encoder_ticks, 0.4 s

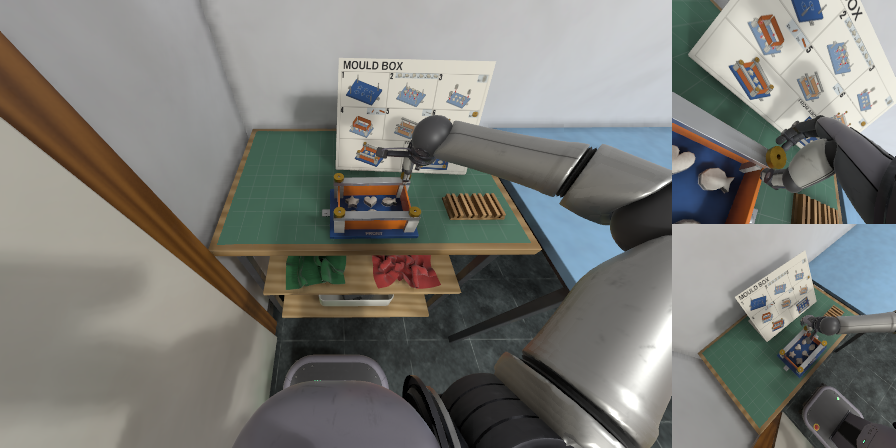R joints 126 46 53 99 -103 -61 71, 579 -189 867, 0 0 -100, 96 -28 -1, 36, tips 13 15 105, 20 63 105, 6 64 105, -8 33 55. Torso joints 616. Base. Head 0 54. Camera 123 -1 1279, 58 0 -81, 0 -100 0
3476,2574,2648,3169,877,1351,2856,36,13,15,105,20,63,105,6,64,105,-8,33,55,616,0,0,2048,2047,2667

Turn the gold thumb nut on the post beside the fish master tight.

3480,2650,2654,3201,910,1433,2655,36,13,15,105,20,63,105,6,64,105,-8,34,54,616,0,0,2048,2048,2667
